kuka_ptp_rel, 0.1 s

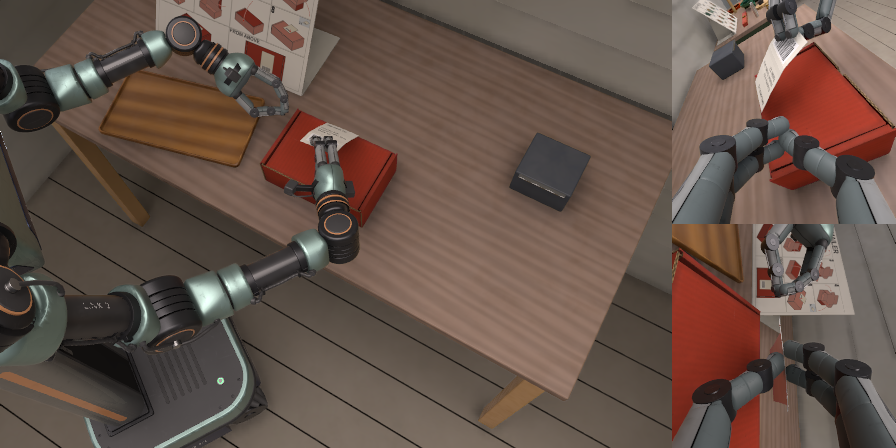R joints 20 -4 62 71 -69 -78, 584 12 949, 28 91 -29, 32 19 93, 0, tips 0 -7 145, 12 6 147, -12 7 145. L joints 5 12 86 67 -62 -13, 560 148 927, 49 -71 -50, -85 -26 -46, 0, tips 0 4 144, 12 -4 146, -12 -6 146. Torso joints 832. Base. Camera 361 -607 2030, 15 39 -91, 88 -46 -6

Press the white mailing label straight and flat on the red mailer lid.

R: PTP_REL {A1 0.97, A2 0.26, A3 -3.23, A4 1.78, A5 0.13, A6 -1.81}
L: PTP_REL {A1 0.03, A2 -0.01, A3 -0.06, A4 0.00, A5 0.00, A6 -0.02}
